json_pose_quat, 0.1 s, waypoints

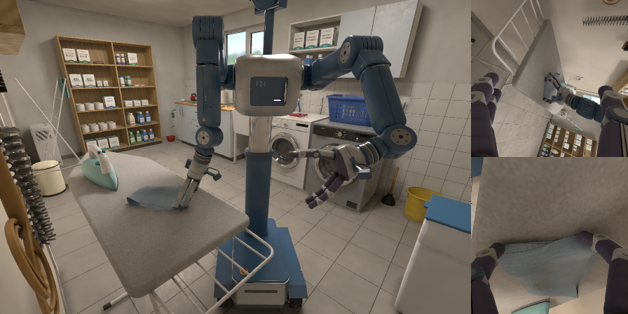R 474 -307 898, -1 -35 -94, 99 -16 5, 117, tips 0 -69 144, 12 45 147, -12 84 142. L 650 37 1053, 5 -91 -40, 1 -40 92, 126, tips 0 76 146, 12 -74 147, -12 -74 147. Camera 1152 -136 1296, -94 -1 -34, -1 100 0
{"right": {"position": [0.474, -0.307, 0.898], "rotation": [0.135, 0.751, 0.635, -0.118], "gripper": 0.117, "thumb": [0.000, -0.069, 0.144], "index": [0.012, 0.045, 0.147], "middle": [-0.012, 0.084, 0.142]}, "left": {"position": [0.650, 0.037, 1.053], "rotation": [0.546, 0.837, 0.019, 0.018], "gripper": 0.126, "thumb": [0.000, 0.076, 0.146], "index": [0.012, -0.074, 0.147], "middle": [-0.012, -0.074, 0.147]}}

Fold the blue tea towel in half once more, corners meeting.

{"right": {"position": [0.474, -0.308, 0.896], "rotation": [0.136, 0.751, 0.636, -0.118], "gripper": 0.101, "thumb": [0.000, -0.064, 0.146], "index": [0.012, 0.040, 0.147]}, "left": {"position": [0.651, 0.036, 1.052], "rotation": [0.547, 0.837, 0.019, 0.018], "thumb": [0.000, 0.075, 0.145], "index": [0.012, -0.073, 0.147], "middle": [-0.012, -0.073, 0.147]}}
